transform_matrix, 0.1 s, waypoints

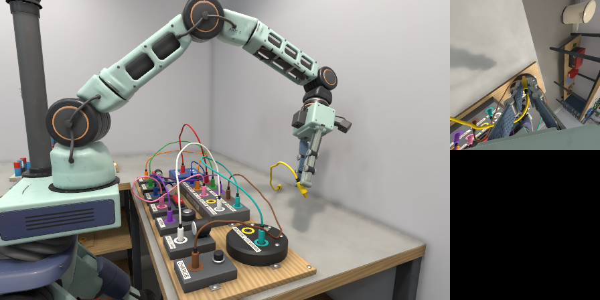R 500 -214 136, -44 -36 -83, -9 -90 43, 13. Base. Camera 86 -691 309, 40 90 -17, 92 -40 1
matrix: 0.896 -0.087 -0.436 0.500 -0.261 -0.897 -0.357 -0.214 -0.360 0.433 -0.826 0.136; gripper: 0.013
base: 0.000 0.000 0.000

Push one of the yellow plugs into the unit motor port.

matrix: 0.828 0.136 -0.543 0.453 0.000 -0.970 -0.242 -0.206 -0.560 0.200 -0.804 0.146; gripper: 0.000
